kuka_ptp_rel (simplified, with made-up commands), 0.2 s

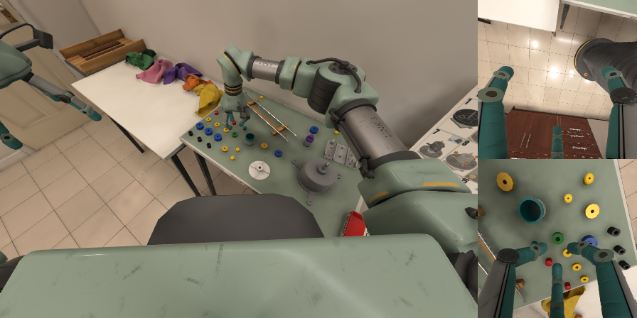R joints 87 6 -94 66 -123 103 128, 575 -1 77, 0 0 -100, 17 98 0, 37, tips 0 -27 147, 23 13 147, -23 13 147. L joints 127 70 -99 112 -122 140 -99, 374 389 312, 0 0 -100, 0 -100 0, 142, tips 0 82 147, 71 -41 147, -71 -41 147. Torso joints 397. Base. Camera 96 0 557, 53 -2 -85, -4 -100 0

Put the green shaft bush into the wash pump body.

R: PTP_REL {A1 -0.04, A2 0.05, A3 0.00, A4 0.20, A5 -0.04, A6 -0.02, A7 0.15}
R: GRIP(37.0)
